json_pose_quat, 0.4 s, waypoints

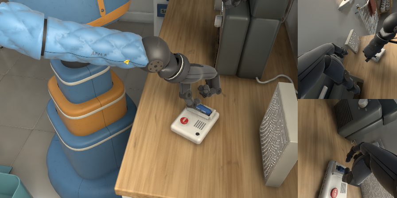R 501 140 48, 33 11 -94, -7 99 10, 7, tips 17 30 107, 25 62 108, 6 43 71, -13 42 62. L 394 233 267, 0 0 -100, -100 0 0, 96, tips 17 13 122, 29 -106 123, 6 -107 125, -18 -107 121. Camera 834 -237 562, -59 38 -72, 56 83 -3
{"right": {"position": [0.501, 0.140, 0.048], "rotation": [0.168, -0.027, 0.984, 0.054], "gripper": 0.007, "thumb": [0.017, 0.030, 0.107], "index": [0.025, 0.062, 0.108], "middle": [0.006, 0.043, 0.071], "ring": [-0.013, 0.042, 0.062]}, "left": {"position": [0.394, 0.233, 0.267], "rotation": [0.001, 0.707, -0.707, 0.000], "gripper": 0.096, "thumb": [0.017, 0.013, 0.122], "index": [0.029, -0.106, 0.123], "middle": [0.006, -0.107, 0.125], "ring": [-0.018, -0.107, 0.121]}}

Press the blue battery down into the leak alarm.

{"right": {"position": [0.499, 0.145, 0.041], "rotation": [0.179, -0.022, 0.982, 0.058], "gripper": 0.006, "thumb": [0.017, 0.030, 0.108], "index": [0.025, 0.063, 0.108], "middle": [0.006, 0.044, 0.074], "ring": [-0.013, 0.040, 0.067]}, "left": {"rotation": [0.000, 0.707, -0.707, -0.001]}}
